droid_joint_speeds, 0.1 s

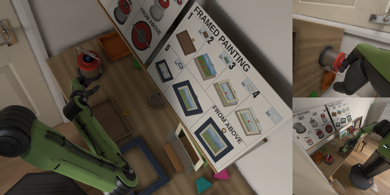R joints -31 48 136 -50 -32, 399 -328 161, 58 -63 -51, 61 76 -24, 16, tips 15 25 124, 15 68 126, 6 44 74, -10 40 66. Torso joints 772. Base. Camera -236 -430 1257, 46 -9 -88, -7 -100 6

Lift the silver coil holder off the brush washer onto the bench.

[0.23, -0.57, -0.07, -0.24, -1.62, 0.83, 0.000, 0.000, 0.000, 0.000, 0.000, 0.000, 0.000, 0.000, 0.000, 0.000, 0.000, 0.000, 0.001, 0.000, 0.000, 0.00]
